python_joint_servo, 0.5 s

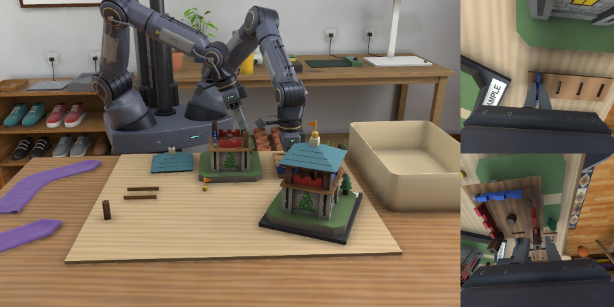R joints -28 45 15 86 -22 46 -18, 465 129 150, 12 32 -94, -94 35 0, 31. L joints -4 52 -9 71 -16 57 77, 589 225 36, 0 1 -100, -94 35 0, 5. Torso joints 489. Base. Camera 1653 -373 588, -86 33 -38, 37 93 -2
right.servo_j([-0.490, 0.791, 0.254, 1.507, -0.379, 0.808, -0.319])
right.gripper.move(0.031)
left.servo_j([-0.073, 0.907, -0.158, 1.246, -0.279, 1.002, 1.339])
left.gripper.move(0.005)
torso.move(0.489)
base.move(0.000, 0.000, 0.000)

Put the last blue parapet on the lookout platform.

right.servo_j([-0.449, 0.706, 0.238, 1.496, -0.356, 0.900, -0.313])
left.servo_j([-0.109, 0.817, -0.134, 1.246, -0.292, 1.104, 1.250])
left.gripper.move(0.000)
